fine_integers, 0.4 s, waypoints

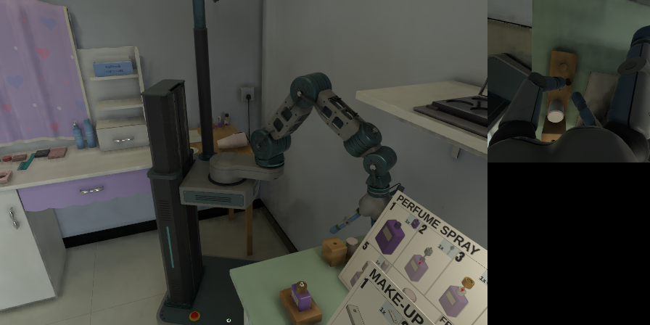R 573 -258 60, 11 -1 -99, -12 -99 0, 23, tips 0 -21 158, 124 0 138, 0 21 157, -124 0 138. Base. Camera 306 -1122 731, -14 88 -45, 99 16 -1
57333,-25806,6027,31250,-1878,1673,2252,0,-2083,15759,12370,0,13845,0,2069,15714,-12446,0,13772,0,0,0

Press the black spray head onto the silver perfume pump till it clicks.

57611,-25807,3278,31251,-1763,1692,2307,0,-2127,15769,12352,0,13880,0,2106,15729,-12418,0,13750,-5,0,-4
